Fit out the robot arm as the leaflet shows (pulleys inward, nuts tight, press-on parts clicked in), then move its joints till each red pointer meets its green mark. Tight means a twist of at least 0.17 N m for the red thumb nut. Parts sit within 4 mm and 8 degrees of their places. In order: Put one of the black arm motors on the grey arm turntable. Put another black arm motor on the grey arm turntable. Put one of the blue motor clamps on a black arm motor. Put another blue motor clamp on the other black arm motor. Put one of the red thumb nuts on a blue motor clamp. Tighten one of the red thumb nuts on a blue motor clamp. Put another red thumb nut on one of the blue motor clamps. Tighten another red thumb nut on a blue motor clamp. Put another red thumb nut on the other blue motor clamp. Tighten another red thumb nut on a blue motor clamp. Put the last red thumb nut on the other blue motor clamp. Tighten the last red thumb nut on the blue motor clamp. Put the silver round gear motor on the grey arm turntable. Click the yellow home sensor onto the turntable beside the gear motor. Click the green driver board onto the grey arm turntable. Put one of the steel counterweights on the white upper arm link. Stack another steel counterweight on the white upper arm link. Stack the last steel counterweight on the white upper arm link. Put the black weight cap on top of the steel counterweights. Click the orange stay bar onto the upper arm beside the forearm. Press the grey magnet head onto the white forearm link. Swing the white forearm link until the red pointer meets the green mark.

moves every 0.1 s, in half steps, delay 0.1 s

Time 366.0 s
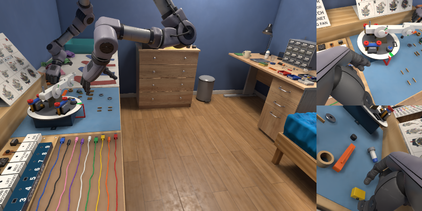C527 R330629561485598491507492401019t515523625i523570626m505543575r489540566l473537559e381520600 L443571441523581554594468509096t515512623i526395624m505394625r484394622l460398603e525523458

R500518500
R500510500
Rt500503500i500498500
Rt500505500i500495500
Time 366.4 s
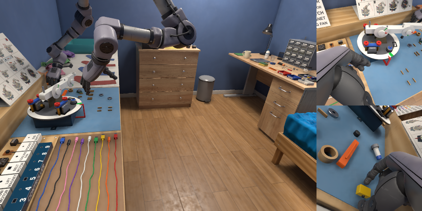C527 R330634561485598492507493401018t515524625i523570626m505543575r489540566l473537559e380523596 L443571441523581554594468509096t515512623i526395624m505394625r484394622l460398603e525523458

hold
Rt500505500i500495500
Rt500506500i500495500
Ri500495500
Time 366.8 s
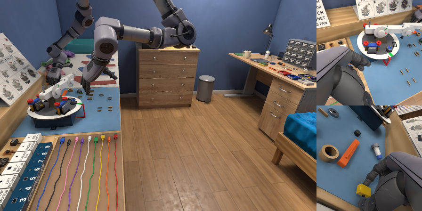C527 R330634562485598492507493400013t515526625i522565626m505543575r489540566l473537559e380523596 L443571442523581555594468509096t515512623i526395624m505394625r484394622l460398603e525523458

Rt500507499i500495500
Rt500508499i500495500
Ri500495500
Rt500506499i500497499
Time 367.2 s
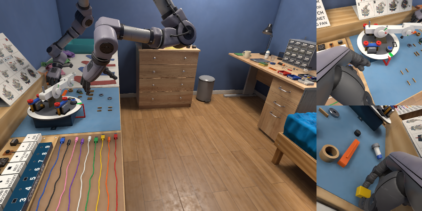C527 R330634562485599492507493400009t515527625i522560626m505543575r489540566l473537559e380523596 L443571442523581555594468509096t515512623i526395624m505394625r484394622l460398603e525523458

Rt501511497i500492497m500500498r500501499l500500499
Rt501517495i499488495m500500497r500500497l500500497
Rt502519495i499487495m500500497
Ri499487495m500500497r500500497
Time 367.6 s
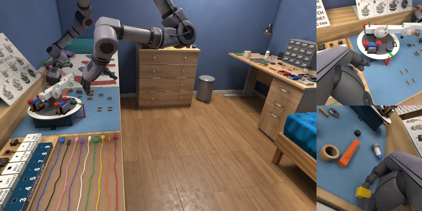C527 R330634562485599492507493400007t515528625i521558625m505543573r489540564l473537558e380523596 L443571442523581555594468509096t515512623i526395624m505394625r484394622l460398603e525523458

Rm500500497r500500497l500500498
Rt503518495m500500497l500500498
Rm500500497r500500497l500500498
R499500494m500500497l500501498
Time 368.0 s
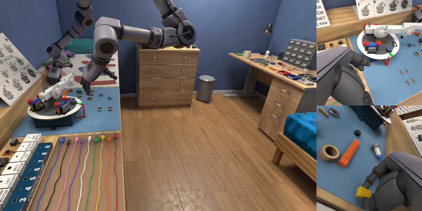C527 R330634562485599492507493400007t514529625i521557625m505543569r489540561l473537555e380523596 L443571442523581555594468509096t515512623i526395624m505394625r484394622l460398603e525523458

R499482494m500500497r500501497l500501498
R501462497t503515496i499488495m500500497l500501498
R514450502t503508498i499492497m500500497r500501498l500501498
R533452501t503507498i499493497m500501498r500501499
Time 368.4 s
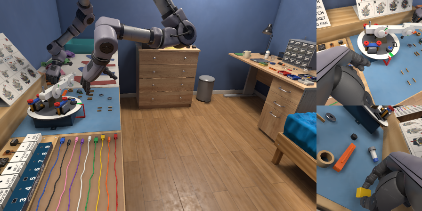C527 R330630561485598492507493401004t514531624i521558625m505544566r488541558l473538553e381520600 L443571441523581554594468509096t515512623i526395624m505394625r484394622l460398603e525523458

R563468505t503509498i499491497r500502499l500501499
R591486513t503511497i499490496m500501499
R602502518t503513497i499489496l500501500
R601510521t502511497i499490496
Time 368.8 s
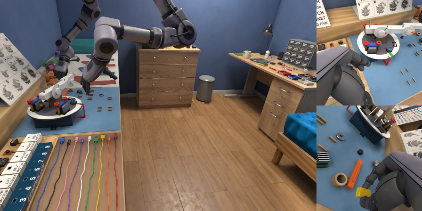C527 R346623563485598492507493400006t515531625i521558625m505545563r488543556l472540551e389511611 L443571441523581555594468509096t515512623i526395624m505394625r484394622l460398603e525523458

R599514517t502507498i499494498
R600516513m500500501r500500501
R589520503r500499501l500499501
R571526497m500500502
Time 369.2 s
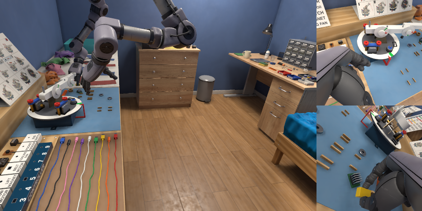C527 R365625566484598492507493401006t515530624i521558625m505545563r488543556l472540551e401508615 L443571441523581554594468509096t515512623i526395624m505394625r484394622l460398603e525523458

R546528495
R526528495
R507526497
R502526499
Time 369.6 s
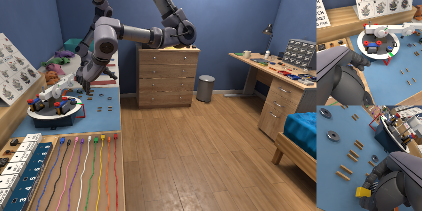C527 R377632566484598491507492401006t515530624i521558625m505545565r488542557l472539552e409512611 L443571441523581554594468509096t515512623i526395624m505394625r484394622l460398603e525523458

R500516500
Rt502508498i499492497r500500501
Rt502509498i499489496m500500499r500501500
Rt503510498i499487496r500501499l500501499
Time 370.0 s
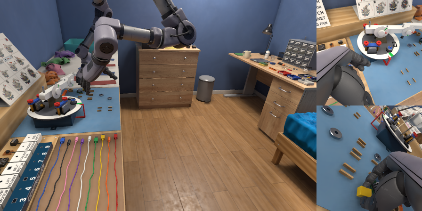C527 R377634565484598492507493401006t514531624i522560626m505545565r488542558l472539552e409514608 L443571441523581554594468509096t515512623i526395624m505394625r484394622l460398603e525523458

Rt502508499i499490497
Rt501503499i500497499r500499500l500500499
Rt500499500i500501500m500500501r500499501l500499501
hold
Rt500498500i500501500
